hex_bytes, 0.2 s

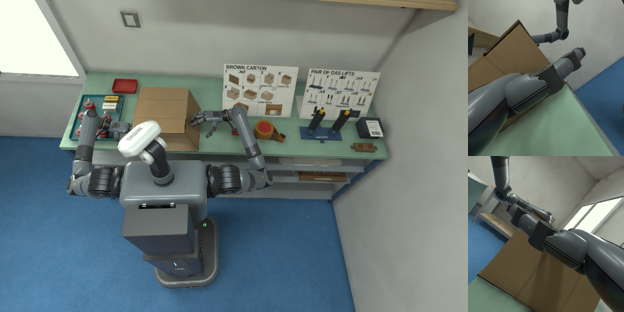R -82 1116 816, -54 84 0, -84 -54 -2, 39, tips 113 51 56, 29 106 123, 6 107 124, -18 107 121. L -460 1206 779, 45 89 0, -89 45 -1, 37, tips 113 -51 56, 29 -102 125, 6 -107 125, -18 -107 121. Base. Camera 2044, 7 86 50, 100 -8 0

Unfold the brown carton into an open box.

77461E73880080080097E8008008008008008008008008008008008006BE75B7D08A27EC7F09C6800800800800800800800800800800800800800800800
